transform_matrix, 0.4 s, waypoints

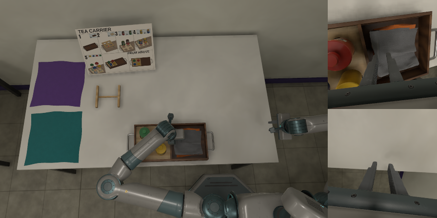R 477 -158 92, 26 1 -97, 97 4 26, 31. L 411 357 67, 1 -27 -96, 1 -96 27, 23. Base. Camera 141 436 1417, 32 0 -95, -1 -100 0
right matrix: -0.041 0.966 0.255 0.477 0.999 0.041 0.008 -0.158 -0.003 0.255 -0.967 0.092; gripper: 0.031
left matrix: 1.000 0.011 0.005 0.411 0.012 -0.964 -0.265 0.357 0.002 0.265 -0.964 0.067; gripper: 0.023
base: 0.000 0.000 0.000

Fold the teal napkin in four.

right matrix: -0.037 0.969 0.246 0.476 0.999 0.036 0.007 -0.150 -0.002 0.246 -0.969 0.096
left matrix: 0.991 -0.133 -0.004 0.418 -0.133 -0.990 -0.046 0.346 0.003 0.046 -0.999 0.111; gripper: 0.025
